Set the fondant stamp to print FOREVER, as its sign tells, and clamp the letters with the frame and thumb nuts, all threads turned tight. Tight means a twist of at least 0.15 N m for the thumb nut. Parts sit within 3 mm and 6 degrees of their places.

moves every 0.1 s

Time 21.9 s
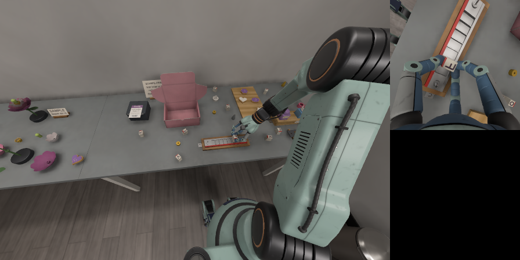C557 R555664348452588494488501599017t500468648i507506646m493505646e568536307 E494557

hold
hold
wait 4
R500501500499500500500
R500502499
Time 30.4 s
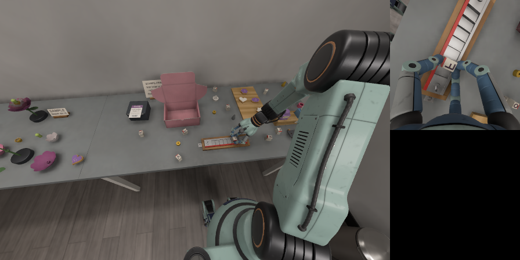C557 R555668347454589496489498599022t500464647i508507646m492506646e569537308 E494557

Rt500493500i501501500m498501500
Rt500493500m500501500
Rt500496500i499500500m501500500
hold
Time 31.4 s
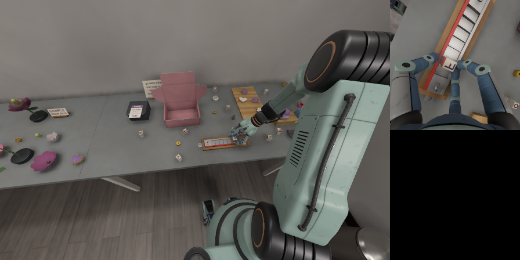C557 R555668347454589496489498599028t500457647i509506647m491506646e569537308 E494557

Rt500504501m502497500
Rt500504501
Rt500505501i497497499m501496500
Rt500506500i497497499m502496499
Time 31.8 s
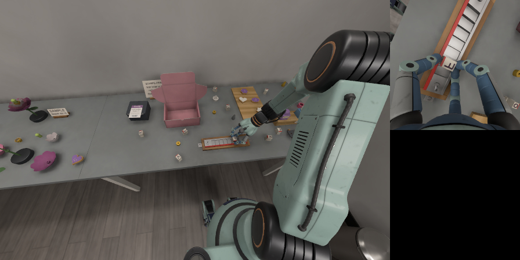C557 R555668347454589496489498599021t500463648i507505646m492505647e569537308 E494557

Rt500506500i497496499m503495499
Rt500507499i497496498m504495497
Rt500507499i496495497
Rt500509498
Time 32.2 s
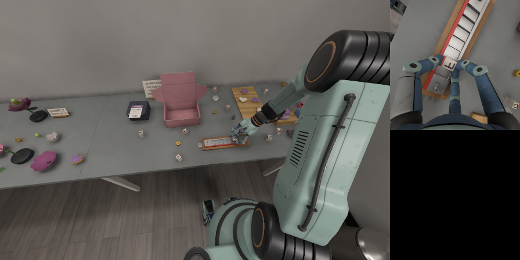C557 R555668347454589496489498599017t500466648i507504647m493504647e569537308 E494557

hold
hold
R500484500
R500466499
R501453496t500509498i497496498
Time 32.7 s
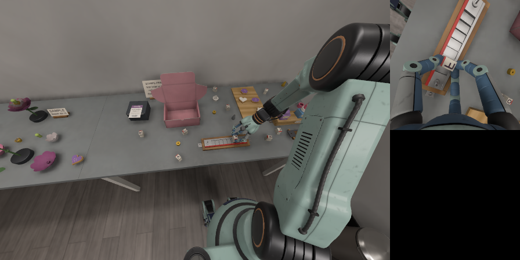C557 R555661347454589496489498599017t500466648i507504646m493504647e567533304 E494557

R501448492499500500500t500510497
R503449482
R506457470498500500500
R508470458t500510497
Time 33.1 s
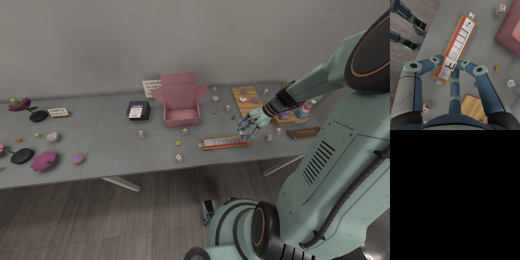C557 R557639339454589496489499599017t500467648i507504647m493504647e563520287 E494557

R509482451498500500500
R511493456
R512499469497500500500
R508501505
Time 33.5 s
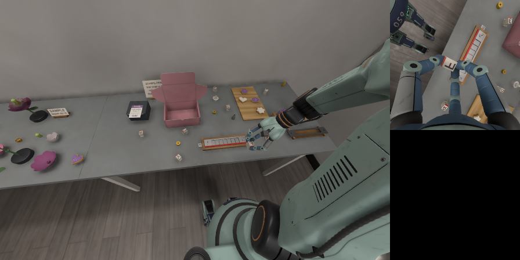C557 R562634321454589494490501599017t500467648i507505647m493505647e561514275 E494557

R503503540498499500500
R499511554498499500500
R498520552498500500500
R498533541
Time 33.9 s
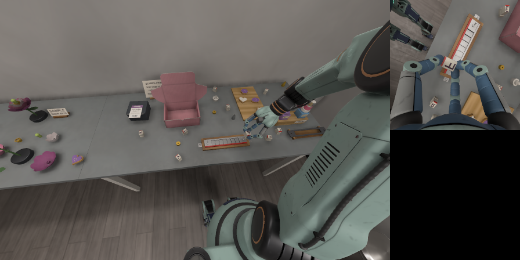C557 R562638340454588490488505599017t500467648i507505647m493505647e565522290 E494557

R499544528500501500500
R499544515
R500537506
R500520501
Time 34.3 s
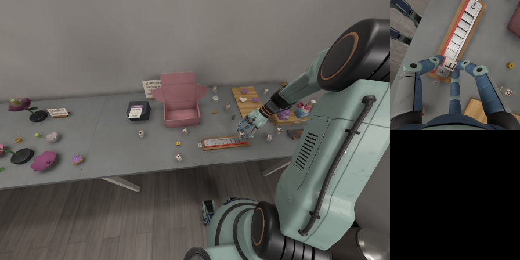C557 R561656348454588490489506599017t500467648i507505647m493505647e569533304 E494557

R500506500
hold
hold
hold
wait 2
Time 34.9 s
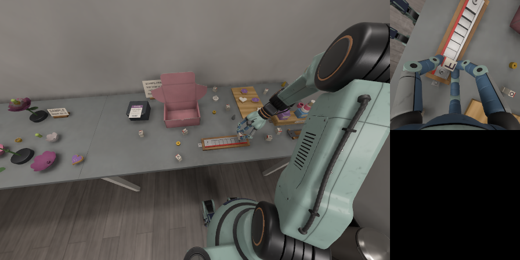C557 R561657348454588491489505599017t500467648i507505647m493505647e570534304 E494557

R500503500498499502500
R500507500497499504500
R501511501498499503500
R501513501
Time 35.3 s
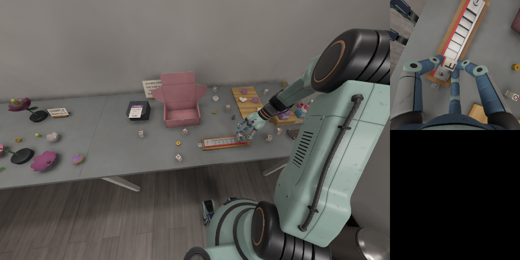C557 R561660348451586487488508599017t500467648i507505647m493505647e571537307 E494557

R500513500
R499512500
R500507500
hold
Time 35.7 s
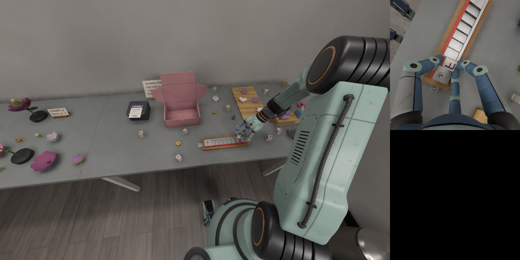C557 R561665348451586487488508599017t500467648i507505647m493505647e572540310 E494557

hold
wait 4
R500501500
R499502499500499500500
R499504499
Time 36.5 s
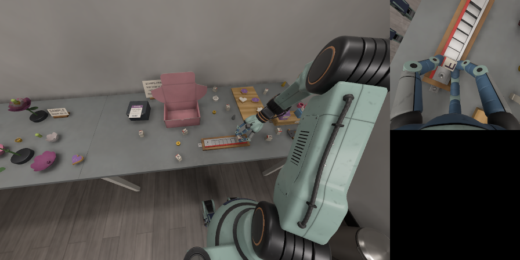C557 R561665348451586487487507599017t500467648i507505647m493505647e572540310 E494557

R500507500
R500507501
R500506500
R500505500
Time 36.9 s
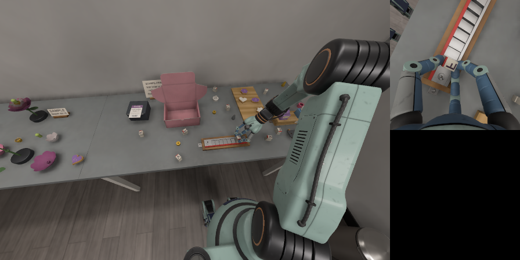C557 R561668348451586487487508599017t500468647i507506647m493505647e573542311 E494557

hold
hold
R500492499
R500482499m502495498
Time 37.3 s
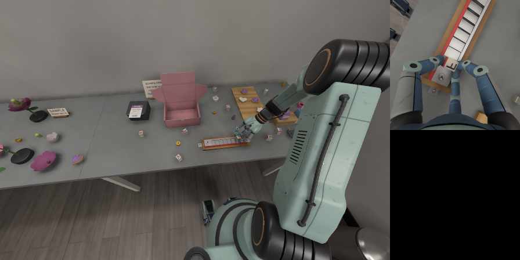C557 R561667348451586487487508599017t500468647i507506647m493505646e572541311 E494557

R500477500i497495498
R500479500
R500487500
R500496500m503495498
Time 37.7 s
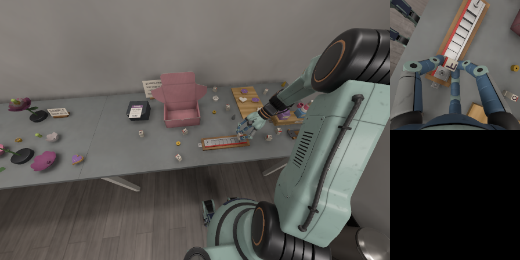C557 R561659348451586487487507599017t500468647i507506647m493505647e571536307 E494557

hold
hold
hold
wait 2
R500500499506500501500
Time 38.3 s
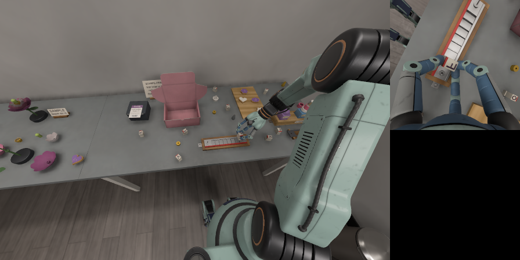C557 R561659348451586487487507599018t500468647i507506647m493505647e571536307 E494557

R500501499511500502500
R500501498513500502500
R500501498512501501500
R500506499507501501500
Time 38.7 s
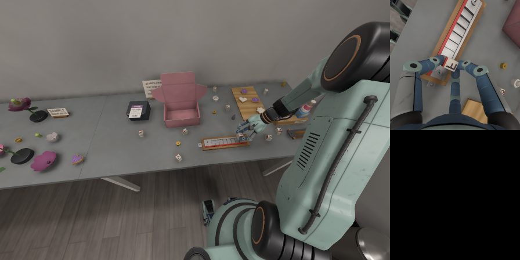C557 R561659348449586503487489599018t500468647i507506647m493505647e572533303 E494557

R500512500503500500500
R500514500
R500513500500500500500
R500507500
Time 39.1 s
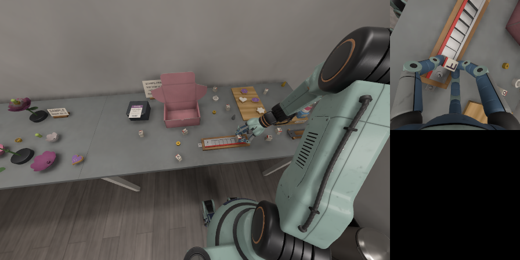C557 R561664348449586505487487598018t500468647i507506647m493505647e573536305 E494557

hold
hold
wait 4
R500501500
hold
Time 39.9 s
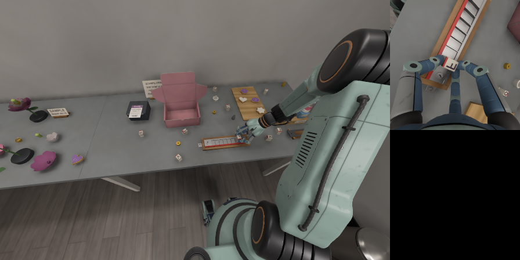C557 R561665348449586505487487598018t500468647i507506647m493505647e573536306 E494557

R501503500500501500500
R501505500
R500506500
R500506500
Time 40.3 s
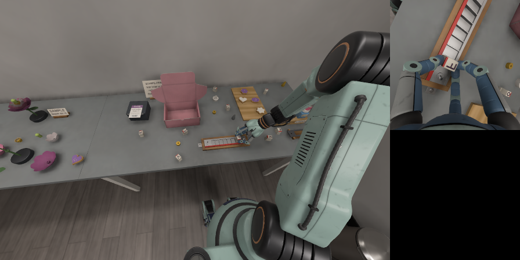C557 R561667348449586505488487598018t500468647i507506647m493505647e574537307 E494557

hold
hold
hold
Rt500494500i503501500m497501500
hold
